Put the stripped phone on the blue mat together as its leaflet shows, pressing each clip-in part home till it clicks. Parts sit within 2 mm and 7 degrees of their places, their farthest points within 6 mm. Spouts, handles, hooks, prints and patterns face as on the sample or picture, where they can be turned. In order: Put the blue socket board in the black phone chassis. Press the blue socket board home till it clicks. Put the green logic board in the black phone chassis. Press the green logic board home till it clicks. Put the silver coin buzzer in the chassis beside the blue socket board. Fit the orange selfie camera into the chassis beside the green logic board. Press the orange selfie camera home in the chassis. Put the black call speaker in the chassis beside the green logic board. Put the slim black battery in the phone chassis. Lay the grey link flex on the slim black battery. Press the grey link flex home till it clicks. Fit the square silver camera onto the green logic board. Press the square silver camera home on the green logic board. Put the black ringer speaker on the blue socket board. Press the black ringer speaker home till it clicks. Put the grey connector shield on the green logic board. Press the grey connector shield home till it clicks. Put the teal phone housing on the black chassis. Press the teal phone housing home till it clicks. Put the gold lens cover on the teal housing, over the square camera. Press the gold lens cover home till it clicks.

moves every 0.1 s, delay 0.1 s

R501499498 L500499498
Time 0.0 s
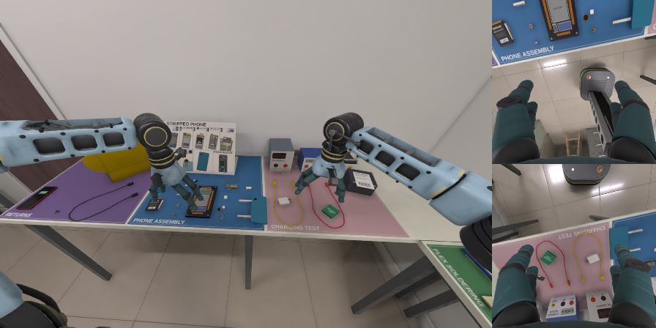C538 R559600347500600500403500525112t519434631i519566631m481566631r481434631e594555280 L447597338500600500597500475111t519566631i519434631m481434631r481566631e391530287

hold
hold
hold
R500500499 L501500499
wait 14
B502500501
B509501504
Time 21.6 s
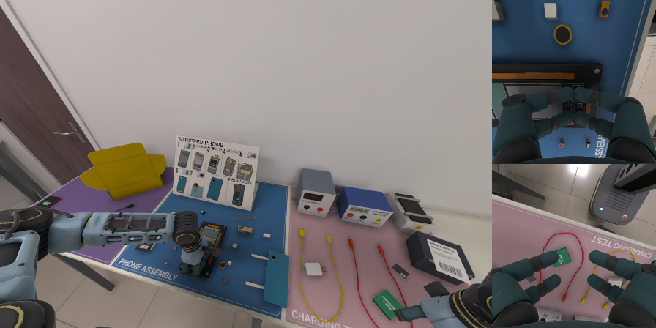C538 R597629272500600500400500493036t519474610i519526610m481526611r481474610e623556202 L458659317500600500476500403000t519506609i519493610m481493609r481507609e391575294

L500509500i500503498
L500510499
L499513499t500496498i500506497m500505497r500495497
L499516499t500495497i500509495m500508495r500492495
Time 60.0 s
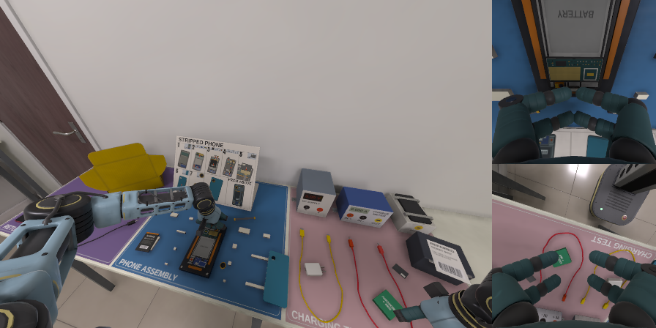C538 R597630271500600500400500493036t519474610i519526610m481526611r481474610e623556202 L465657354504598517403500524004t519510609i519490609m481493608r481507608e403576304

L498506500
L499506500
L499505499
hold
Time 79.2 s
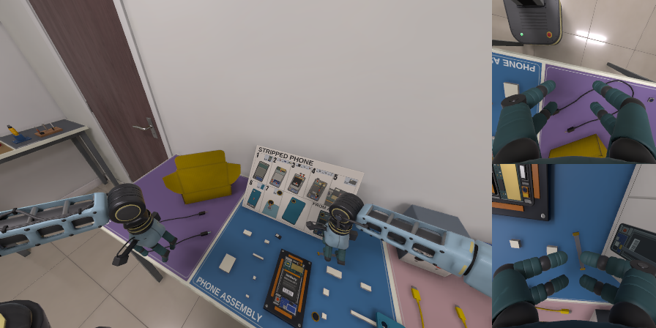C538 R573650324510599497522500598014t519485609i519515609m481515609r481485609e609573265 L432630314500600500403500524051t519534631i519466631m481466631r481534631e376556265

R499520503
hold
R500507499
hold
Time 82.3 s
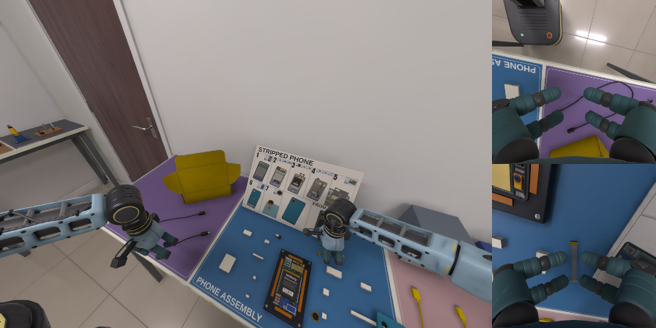C538 R572655326510599498513500599014t519485609i519515609m481515609r481485609e607575266 L432629313500600500403500524022t519518609i519480610m481481609r481520610e376556264

R501503499 Lt500497499i500503498m500503498r500496498
R501510499501500499500 Lt500499499i500502499m500502499r500498499
R502517499 Lt500498498i500505498m500505498r500495498
R501520499 Lt500501501i500501501m500500501r500499501
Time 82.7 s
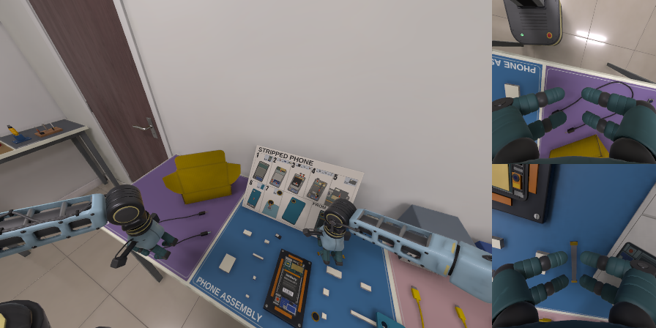C538 R572656326510599498513500599014t519485609i519515609m481515609r481485609e607576266 L432629313500600500403500524018t519516609i519482608m481483608r481518608e376556264

R501519499 Lt500501501
R500516499
R500511499
hold
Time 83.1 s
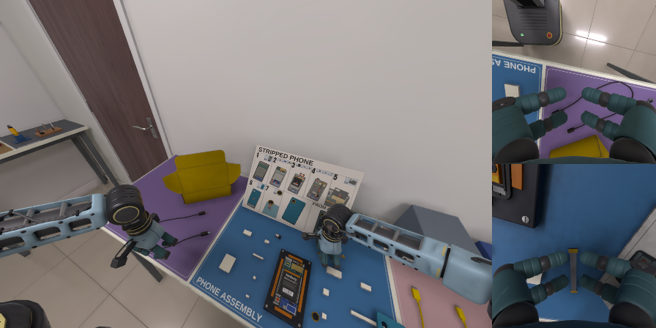C538 R573662326511599499513500599014t519485609i519515609m481515609r481485609e605578267 L432629313500600500403500524017t519517609i519483609m481483609r481517609e376556264

hold
hold
hold
Rt500505500i500495500m500495500r500505500
hold
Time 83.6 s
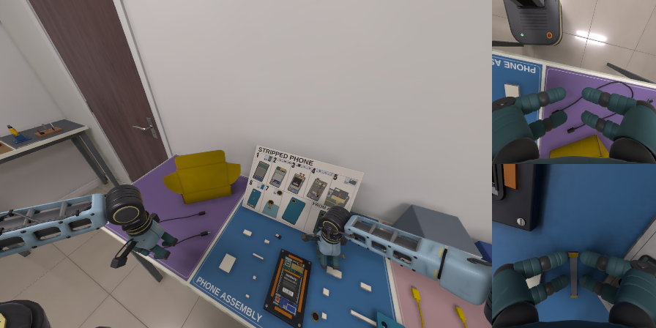C538 R573663326511599499513500599014t519485609i519515609m481515609r481485609e605579267 L432629313500600500403500524017t519517609i519483609m481483609r481517609e376556265

Rt500505500i500495500m500495500r500505500
Rt500505500i500495500m500495500r500505500
Rt500499500i500501500m500495500r500505500
Rt500499500i500501500m500495500r500505500
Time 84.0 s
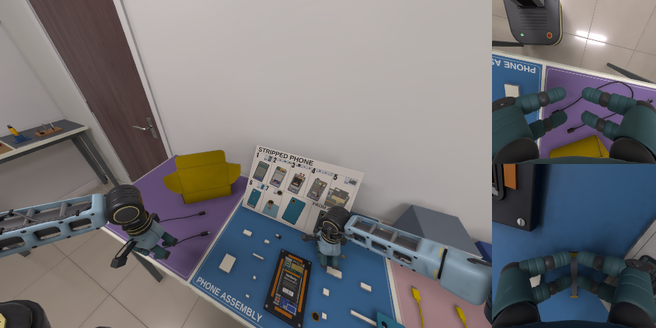C538 R573663326511599499513499599003t519491609i519510609m481509609r481491609e605579267 L432629313500600500403500524017t519517609i519483609m481483609r481517609e376556265

R501501499t500501499i500498499m500499499r500501499
Rt500504498i500495498m500497497r500503497
R501497499500501500500
R500492498
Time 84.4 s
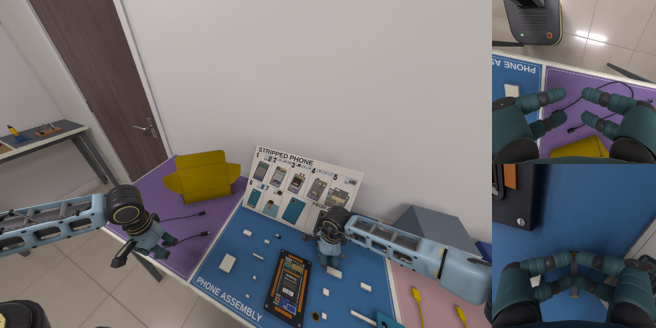C538 R573663326511599499513499599003t519491609i519510609m481506608r481493608e605579267 L432629313500600500403500524017t519517609i519483609m481483609r481517609e376556265

R497480496500506500500
R492464493500515500500i500495497
R484457488500528501500
R476460483500542501500
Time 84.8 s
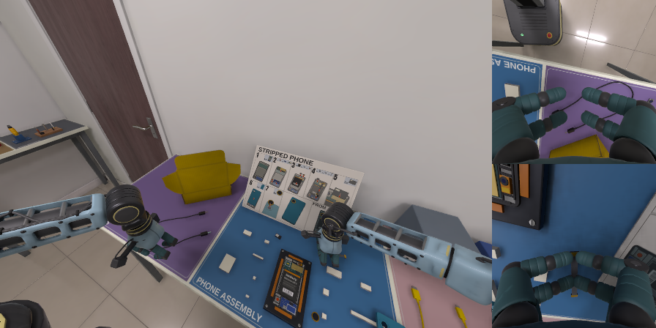C538 R570655324510599498525499597002t519491608i519510609m481506608r481494608e607576266 L432629313500600500403500524017t519517609i519483609m481483609r481517609e376556264

R470472478500552501500
R467484476500558501500
R466493475500560501500
R465497475500562501500
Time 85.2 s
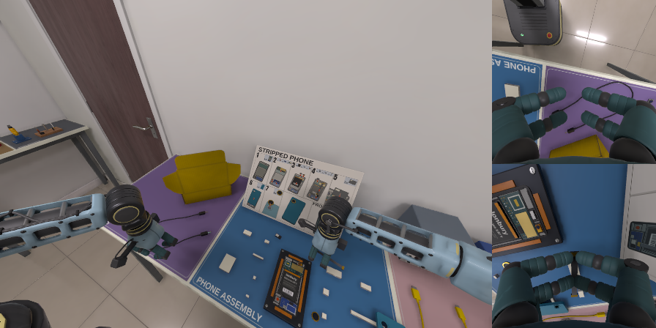C538 R561648318507600494573499568002t519491608i519510609m481506608r481494608e608576266 L432629313500600500403500524017t519517609i519483609m481483609r481517609e376556264

R465499475501562501500e496509500
R465499474501563501500
R465500474501562501500
R466501475501560500500
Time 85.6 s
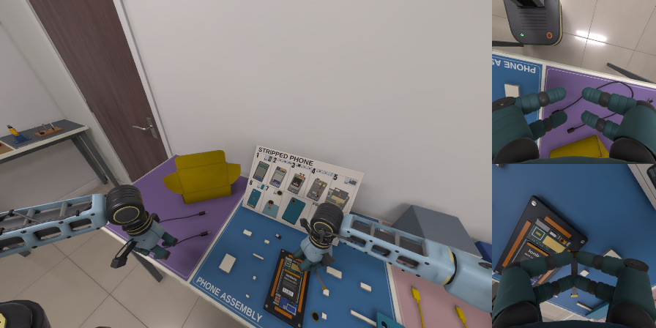C538 R550648310501600493600500509002t519491608i519510609m481506608r481494608e607579265 L432630313500600500403500524017t519517609i519483609m481483609r481517609e376556265

R471506478500552500500
R477515483500540500500
R486521489500526501500
R493522493
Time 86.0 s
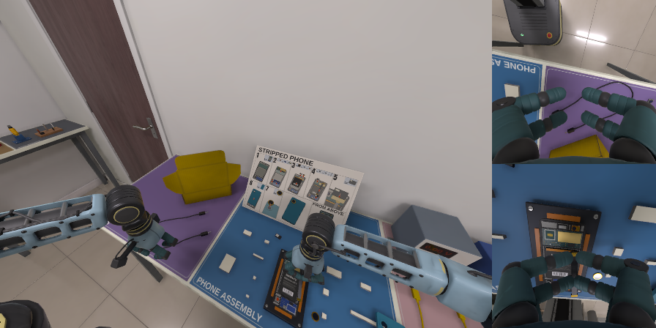C538 R542651305498600493594499465002t519491608i519510609m481506608r481494608e605583265 L432630313500600500403500524017t519517609i519483609m481483609r481517609e376556265

R497517496500507500500
hold
R500504499501501500500
hold
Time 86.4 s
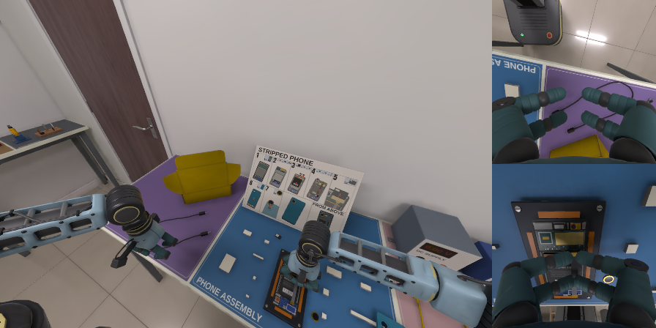C538 R541656304497600493590499456002t519491608i519510609m481506608r481494608e604586265 L432630313500600500403500524017t519517609i519483609m481483609r481517609e376556265

hold
hold
R500502500
R500505500499499500500t500502499i500494495
R500506500
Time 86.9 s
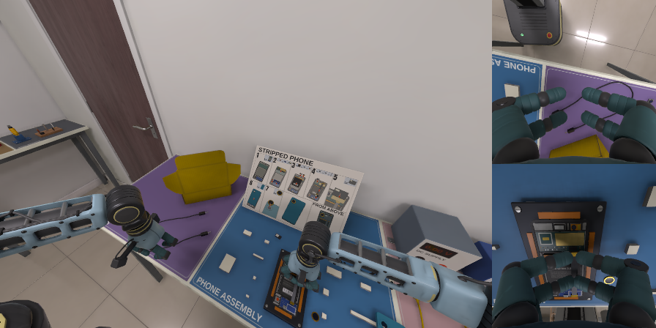C538 R541656304497600494590500457002t519491608i519510609m481506608r481494608e604586265 L432630313500600500403500524017t519517609i519483609m481483609r481517609e376556265

R500506500
hold
R501503499
Ri500496497
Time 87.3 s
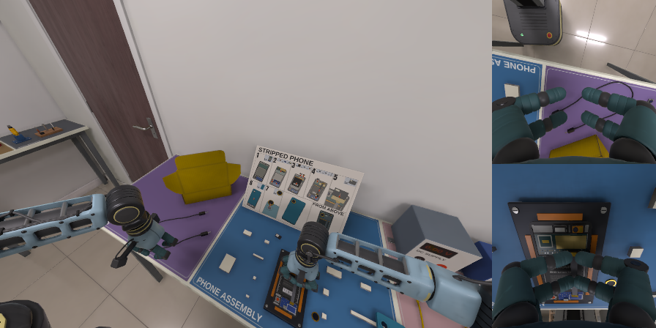C538 R541658305497600493590499457002t519491609i519509608m481506608r481494608e603587265 L432630313500600500403500524017t519517609i519483609m481483609r481517609e376556265

hold
hold
hold
R500499499t500502499i500498499m500499499r500501499
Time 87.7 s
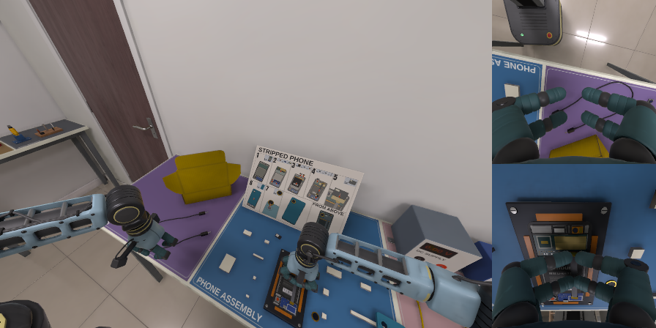C538 R541658305497600493590500457002t519491609i519509608m481506608r481494608e603587265 L432630313500600500403500524017t519517609i519483609m481483609r481517609e376556265

R500498499t500499500i500499500m500499500r500499500
R500497499t500498500i500502500m500502500r500498500
R501495499t500495500i500505500m500505500r500496500
R501493499i500504500m500507500r500494500
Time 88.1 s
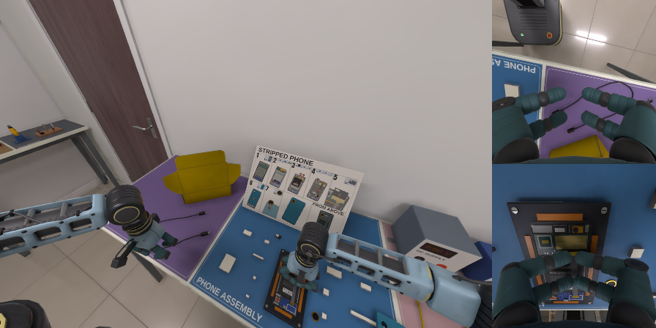C538 R541658305497600493590500457006t519488609i519511608m481508609r481491608e603587265 L432630313500600500403500524017t519517609i519483609m481483609r481517609e376556265

R501491499
Ri500501501
R500495499i500501501
hold
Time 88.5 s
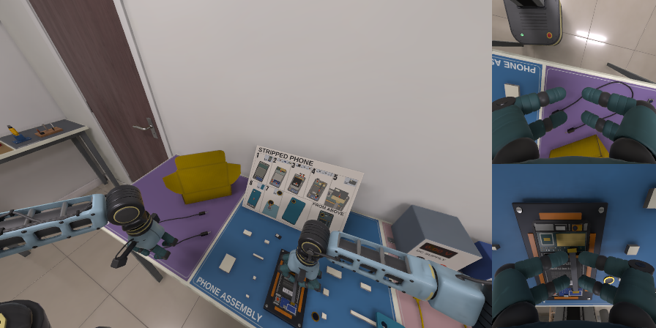C538 R541656305497600493590500457012t519486609i519513609m481513609r481487609e604586265 L432630313500600500403500524017t519517609i519483609m481483609r481517609e376556265

hold
hold
R498501493502500500500t500505500i500495500m500495501r500505501
R496501487504500499500
R494502482506501498500t500505500i500495500m500495500r500505500
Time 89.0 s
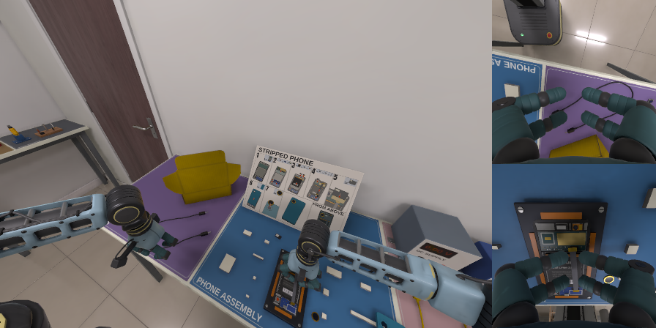C538 R540656304497600494590500457008t519488609i519512609m481512609r481488609e604586264 L432630313500600500403500524017t519517609i519483609m481483609r481517609e376556265

R493502481507501498500t500505500i500495500m500495500r500505500
R494503485t500505500i500495500m500495500r500505500
R497504491t500502498i500497498m500497498r500503498
R499505496t500504497i500494496m500494496r500506496
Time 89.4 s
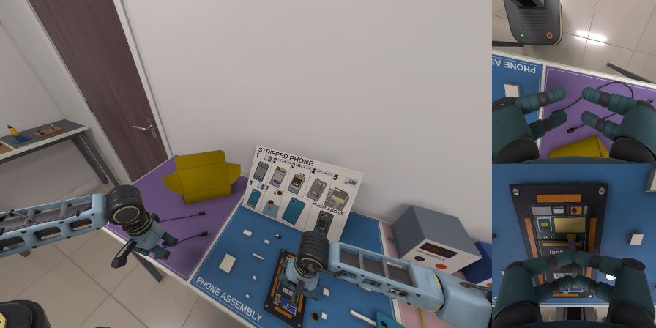C538 R539656300499600500590501457000t519493610i519507609m481507610r481493610e605587263 L432630313500600500403500524017t519517609i519483609m481483609r481517609e376556265

R500505498t500502499i500497498m500497498r500503498
R500507499t500502499
R500508499
R501510499
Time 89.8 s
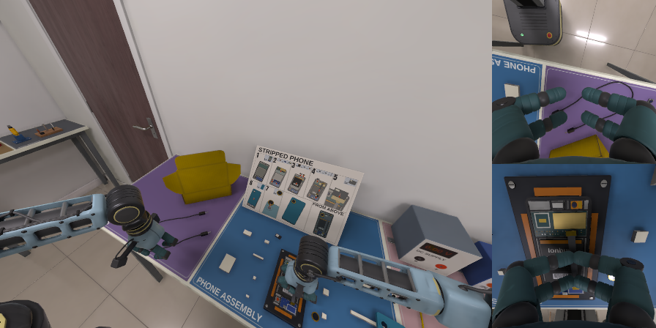C538 R538658299499600500590501456000t519494609i519506609m481506609r481494609e604588263 L432630313500600500403500524017t519517609i519483609m481483609r481517609e376556265

R501511498t500503498i500496497m500496497r500504497
R501515498t500505497i500493495m500492495r500508495
R501518498t500506496i500491494m500490494r500510494
R501518498
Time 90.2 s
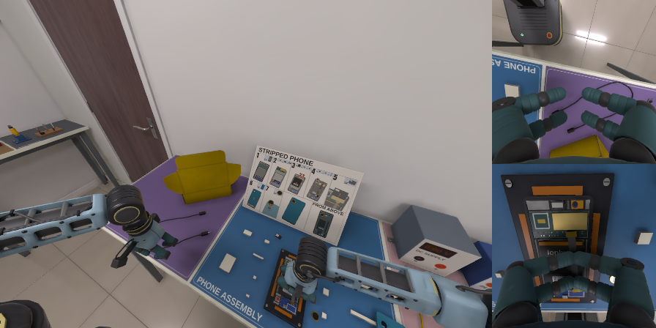C538 R538660300499600501590501457000t519495607i519505607m481505607r481495607e604588263 L432630314500600500403500524017t519517609i519483609m481483609r481517609e377556266

R502516498m500491496
R502511498m500492496r500508496
R502505498
R502499498
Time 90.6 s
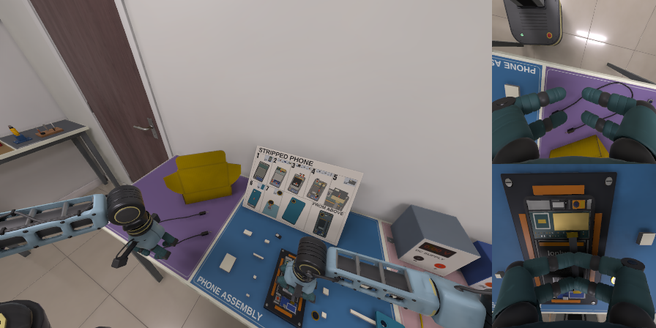C538 R538660300499600501590501457000t519495606i519505606m481505606r481495606e604588264 L432630314500600500403500524017t519517609i519483609m481483609r481517609e377556266

R502494498
R502491498
R501489498m500491495r500509495
Ri500491494m500491494r500509494
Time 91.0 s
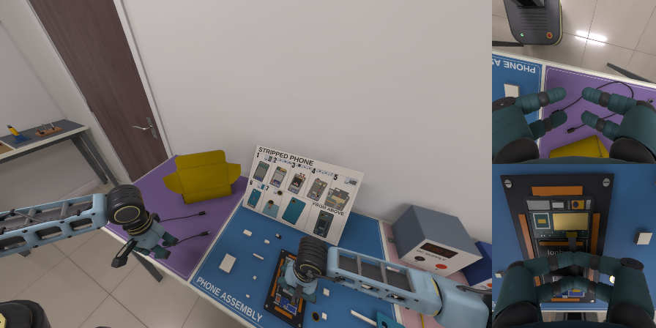C538 R538659299499600500590501457000t519495608i519505608m481505608r481495608e604588263 L432630314500600500403500524017t519517609i519483609m481483609r481517609e376556265

hold
hold
hold
R501499499
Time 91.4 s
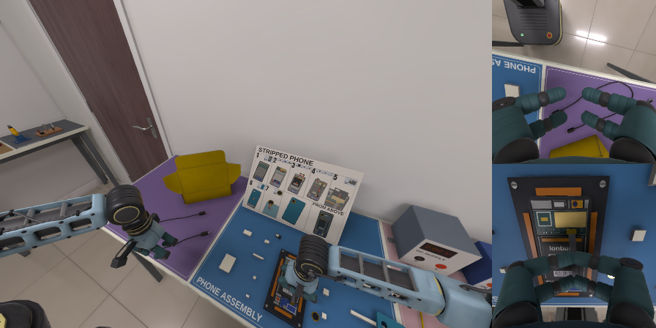C538 R538656299499600500590501457000t519495608i519505608m481505608r481495608e605587263 L432630313500600500403500524017t519517609i519483609m481483609r481517609e376556265

hold
R501498499t500503497i500494495m500494495r500506495 L500500499
R501494499t500497499i500501498m500500498r500500498 L496501501500498500500
R504486497t500486502i500513501m500513501r500487501 L490503506501494500500
R515471492t500482502i500521502m500521502r500479502 L475507516502485500500
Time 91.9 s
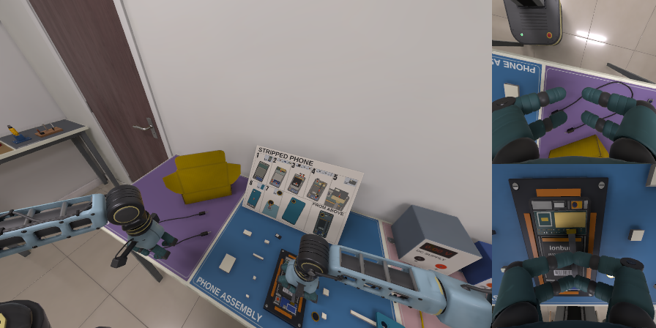C538 R538656299499600500590501457000t519492608i519506608m481507608r481493608e605587263 L432630314500600500403500523017t519517609i519483609m481483609r481517609e376556265

R530455485t500483502i500519503m500519502r500481502 L459512527504476500500
R549444476 L444516537505468500500
R565440468 L434519543506462500500
R576448462 L429520546507459501500
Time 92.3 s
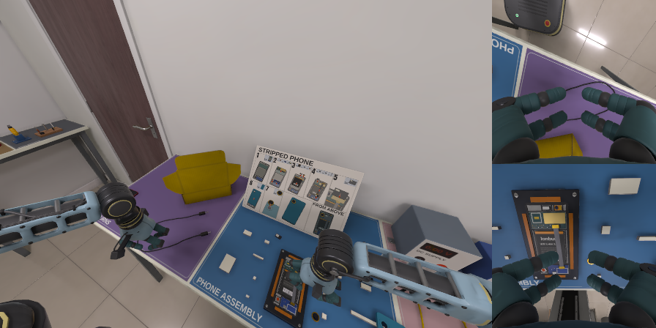C538 R550640293499600501590502456036t519474610i519526611m481526610r481474610e616578253 L417635324500600503400500494017t519517609i519483609m481483609r481517609e376555262

R581460459499500499500t500499500r500499500 L426521548507458502500
R583475459t500500501i500499500m500500501r500500501 L426521548507457503500
R582487459t500500501i500499500m500500501r500500501 L426522549506457504500
R579495460t500500501i500500499m500499500r500501500 L426522549506458505500
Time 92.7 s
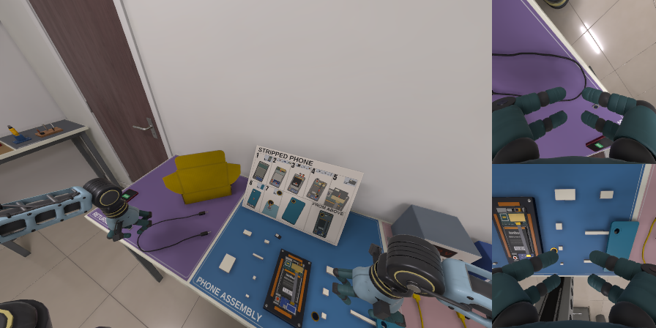C538 R575630282499600501590501457036t519474611i519526611m481526611r481474611e626565225 L394641340496600508413501451017t519517609i519483609m481483609r481517609e376557267

R573498463t500500499i500501500m500500499r500500499 L429522547505459505500
R557499471t500500499 L441525539505466505500
R539500480 L455528529504474504500
R522500488 L473527518503484503500
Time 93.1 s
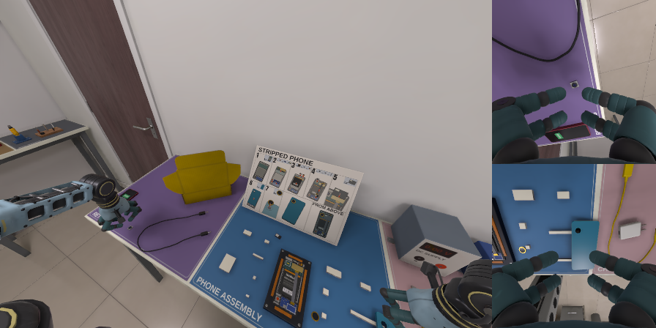C538 R594630273499600501590501457036t519474610i519526610m481526610r481474610e624556204 L375649353488599509437500422017t519517609i519483609m481483609r481517609e380562278

L486523509
L494514504
L498507500
L500502499501499501500
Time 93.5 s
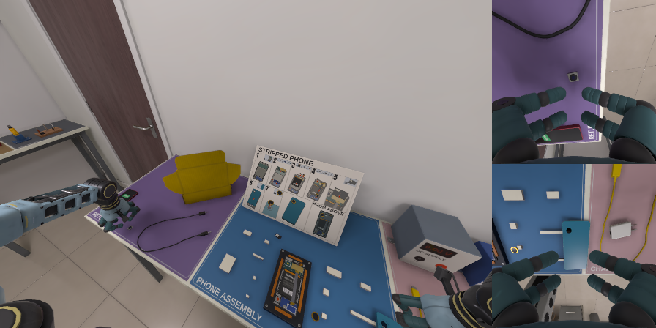C538 R597630271500600500590500457036t519474610i519526610m481526610r481474610e623555202 L371655355486599509443500418017t519517609i519483609m481483609r481517609e382565281

hold
hold
hold
L499502499500492500500
